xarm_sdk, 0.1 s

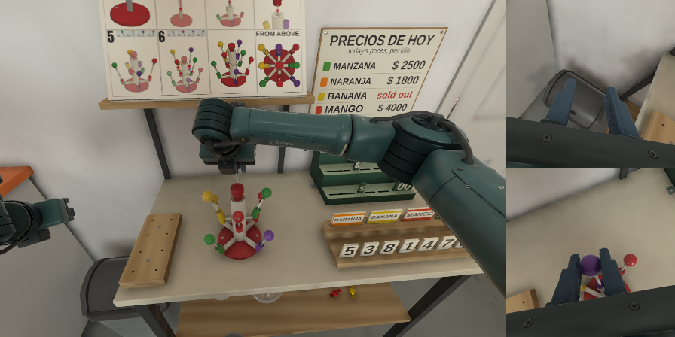R 557 -2 194, 57 -15 -81, -17 -98 5, 23. L 475 405 138, 70 29 -65, 38 -92 0, 37. Base. Head -5 35. Camera 117 -7 496, 81 -7 -58, -8 -100 0
right.set_servo_cartesian([557.5, -1.8, 193.6, 176.2, -36.0, -7.8])
right.set_gripper_position(181)
left.set_servo_cartesian([475.2, 404.6, 137.8, 179.9, -49.5, 22.6])
left.set_gripper_position(284)
base.move(0.0, 0.0, 0.0)
head.move(-4.7, 35.2)

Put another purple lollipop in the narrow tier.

right.set_servo_cartesian([556.4, -0.7, 189.5, 176.3, -37.0, -7.8])
right.set_gripper_position(152)
base.move(-0.1, -0.1, 0.0)
